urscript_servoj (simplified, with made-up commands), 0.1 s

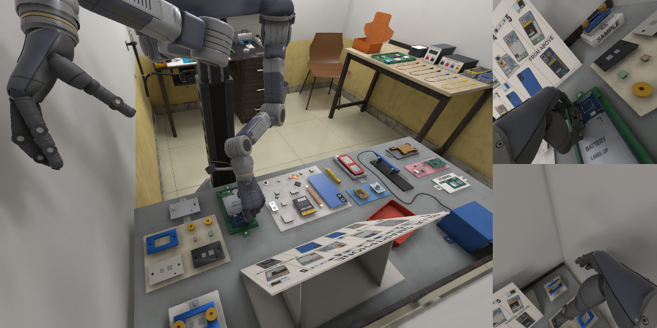R joints -20 102 62 78 -66 -90 13, 613 -332 471, 38 43 -82, 58 -80 -15, 96, tips 15 -12 123, 21 106 124, 4 106 125, -13 107 122, -28 104 102. L joints -23 29 -25 67 -18 -68 51, 528 -63 15, 3 2 -100, -100 0 -3, 3, tips 18 -33 106, 18 -58 108, 6 -44 64, -10 -42 58, -21 -41 52. Torso joints 631. Base. Camera 933 -218 654, -69 25 -68, 34 94 1
right: servoj([-0.3465, 1.7875, 1.0901, 1.3576, -1.1511, -1.5663, 0.2300])
right: rq_move(0)
right: set_thumb([0.015, -0.012, 0.123])
right: set_index([0.021, 0.106, 0.124])
right: set_middle([0.004, 0.106, 0.125])
right: set_ring([-0.013, 0.107, 0.122])
right: set_little([-0.028, 0.104, 0.102])
left: servoj([-0.4054, 0.5039, -0.4338, 1.1765, -0.3159, -1.1865, 0.8818])
left: rq_move(247)
left: set_thumb([0.018, -0.033, 0.106])
left: set_index([0.018, -0.058, 0.108])
left: set_middle([0.006, -0.044, 0.064])
left: set_ring([-0.010, -0.042, 0.058])
left: set_little([-0.021, -0.041, 0.052])
set_torso([0.631])
set_base([0.000, 0.000, 0.0000])

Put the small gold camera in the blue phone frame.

left: servoj([-0.4033, 0.4990, -0.4314, 1.1798, -0.3102, -1.1817, 0.8806])
left: rq_move(254)
left: set_thumb([0.017, -0.035, 0.105])
left: set_index([0.019, -0.056, 0.107])
left: set_middle([0.006, -0.044, 0.066])
left: set_ring([-0.010, -0.042, 0.059])
left: set_little([-0.021, -0.041, 0.053])
